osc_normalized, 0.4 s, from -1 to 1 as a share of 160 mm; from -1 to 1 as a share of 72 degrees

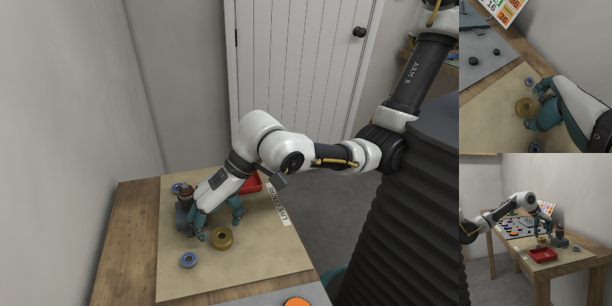R 534 -214 46, 0 -1 -100, 100 -9 0, 61, tips 15 9 124, 24 85 126, 6 84 126, -10 41 60, -21 39 55. Base. Camera 659 123 492, -35 -73 -58, -88 47 -5

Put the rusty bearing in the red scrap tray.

[0.104, -0.298, 0.387, 0.001, -0.016, -0.081, -0.22, -0.001, 0.006, 0.000, 0.001, -0.006, 0.000, 0.000, 0.000, 0.000, 0.001, 0.006, 0.026, -0.002, -0.001, 0.014, 0.000, 0.000, 0.000]
